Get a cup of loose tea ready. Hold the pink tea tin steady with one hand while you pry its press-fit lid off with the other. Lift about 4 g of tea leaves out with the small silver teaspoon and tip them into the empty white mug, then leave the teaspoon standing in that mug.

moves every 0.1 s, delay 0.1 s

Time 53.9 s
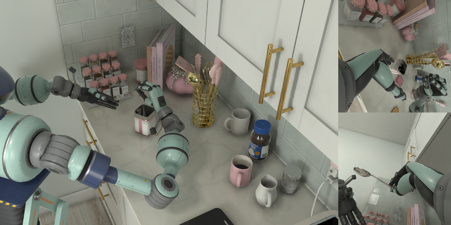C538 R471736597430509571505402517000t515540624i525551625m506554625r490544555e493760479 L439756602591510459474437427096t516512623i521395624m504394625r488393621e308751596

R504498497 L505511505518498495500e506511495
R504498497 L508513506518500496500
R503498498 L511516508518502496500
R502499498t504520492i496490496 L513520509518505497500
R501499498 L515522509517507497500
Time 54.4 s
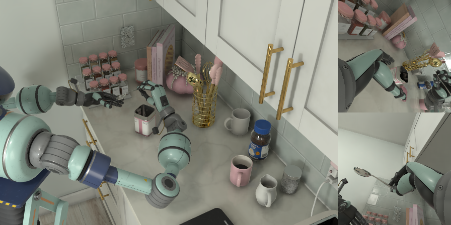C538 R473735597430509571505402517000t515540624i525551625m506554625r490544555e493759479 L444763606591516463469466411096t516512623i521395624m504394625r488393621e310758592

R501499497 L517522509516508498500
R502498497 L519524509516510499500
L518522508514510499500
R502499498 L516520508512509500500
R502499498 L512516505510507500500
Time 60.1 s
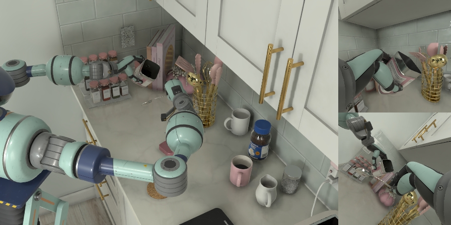C538 R503732585499572569471434569000t516540624i525551626m506553625r490544555e500713452 L473734625569570517469551420068t515491624i521409625m504408625r487409621e348716594

R512496485500512491500e498492497 L501484495513498508500
R511497485502511493500e497479499 L501488495511498508500
R510498485503509495500 L501490494509499506500
R503496491504505497500 L500493495507499505500
R497496496503503498500e494454525 L500494494506500504500
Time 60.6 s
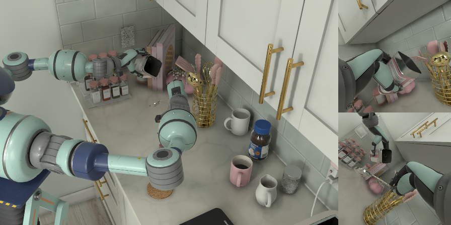C538 R510731580523571567477437574000t516540624i525551626m506553625r490544555e495698447 L474727624558573536464563431068t515492624i521409625m504409625r487409621e352707590

R497497497503504498500e495463527 L500494495506500504500
R499497495504505498500 L500494494507500505500
R501497492508508497500 L501492490510499508500e511503493
R501495489512511497500 L503490486513500510500e514504492
R500495489513512497500 L503490484515500511500e514501491
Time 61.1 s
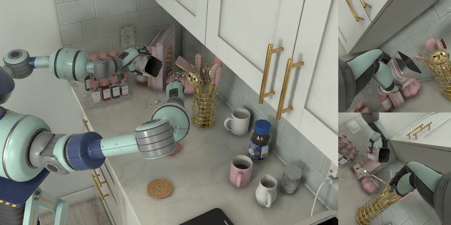C538 R510729578534562571482430569000t516540624i525551626m506553625r490544555e489676453 L474724621549573548456568441068t515492624i521409625m504409625r487409621e356704588

R498494490514512497500 L502489486516500511500e514500491
R497495491515511498500 L502490485515500512500e513502491
R497496490515511498500 L503490486515500512500e514501490
R498495490515511498500 L503491486515500511500e513502491
R497495490516511498500 L502492487514500509500t502467494m500510499e511506493
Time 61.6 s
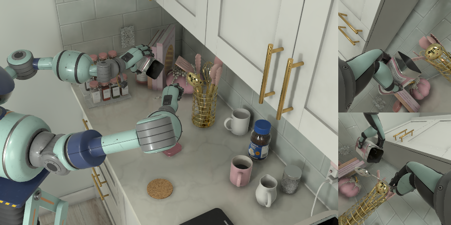C538 R510726575549543576491416553000t516540624i525551626m506553625r490544555e491678455 L475719616535567565443571458068t515492624i521409625m504409625r487409621e360702584

R496494491516510498500 L501493489510500507500
R496494491515510498500e520552506 L500496493506500505500
R496493491515510497500e518562506
R496494490515510498500 L499499498500500500500
R499495490513509499500 L499500498497500498500
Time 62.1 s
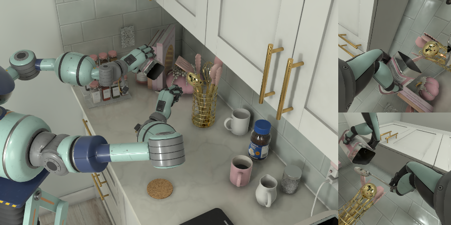C538 R509723572565520573496405530000t516540624i525551626m506553625r490544555e498695457 L476716613528560575434569470068t515491624i521409625m504409625r487409621e363701582

R501494490511508498500e503594491 L499500498496500496500
R499501490509507499500e492615489 L498502499495500496500t501468495m501509500
R499496490510507499500e485610496 L498504500493500494500
R498493492511506498500e484584509 L498505500491500493500
R497492496510504498500 L497503500492500494500
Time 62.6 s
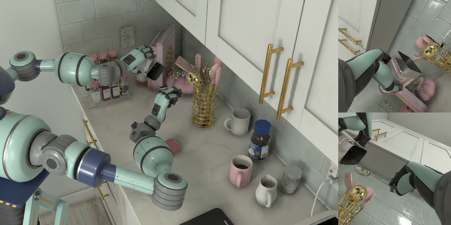C538 R509722569576506565498401511000t516540624i525551626m506553625r490544555e498735453 L476718613532564570439570464068t515492624i521409625m504409625r487409621e362703583

R497498498506502499500 L497503500494500496500
R499498497503501499500t505520492i496489495
hold
hold
L499499497
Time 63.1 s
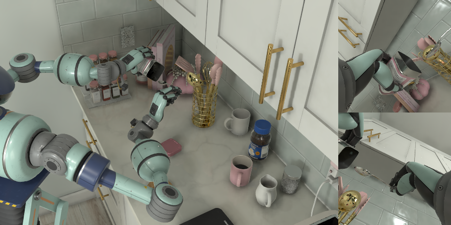C538 R508720568579498561496400501000t516540624i524551626m506553625r490544555e496747456 L476720613536567564443571458068t515492624i521409625m504409626r487409621e361705584

hold
hold
R501499496
L498499498
R501499495
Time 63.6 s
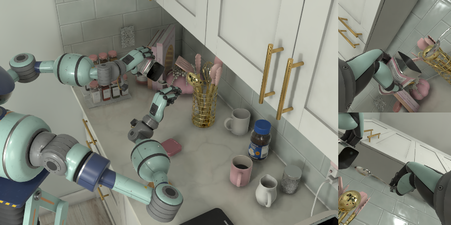C538 R508720568579498561496400501000t516540624i524551626m506553625r490544555e496747456 L476720613536567564443571458068t515492624i521409625m504409626r487409621e361706584

hold
hold
hold
R501497496 L499497498
R501491496e497505509 L499490498e503496499
R500482496t503520492i497489496e497496509 L499482498e503488499
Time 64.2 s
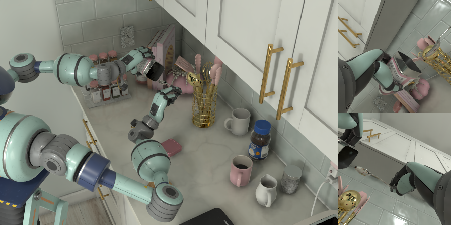C538 R508720568579498561496400501000t516540624i524551626m506553625r490544555e496746456 L476719613536567564443571458068t515492624i521409625m504409626r487409621e361705584

R500476495e497490509 L499476498e503482499
R500478495e497491508 L498478497e503483499
R501485495e497496509 L499484498e502488499
R501493496e497504509
hold
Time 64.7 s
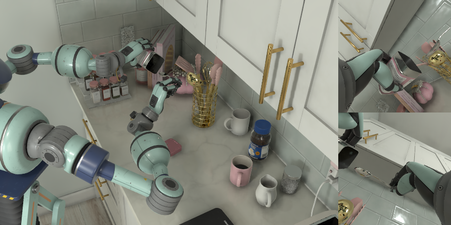C538 R508710568579498561496400501000t515540624i523551626m506553625r490544555e496737456 L476709613536567565444571458068t515492624i521409625m504409626r487409621e361696584

L499500498
hold
hold
R498498500502502500500
R494498506502503499500
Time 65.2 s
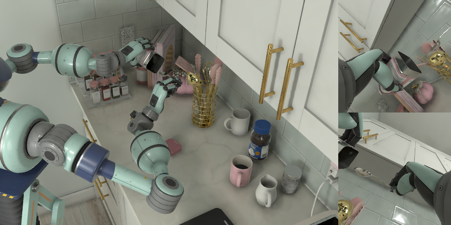C538 R508710568579498561496400501000t515540624i523551626m506553625r490544555e496736456 L476710613536567564443571458068t515492624i521409625m504409626r487409621e361695584

R489498516502502498500
R486499524501500496500
R484500529498496495500
R484502530495493494500e496513530
R485502525495493495500
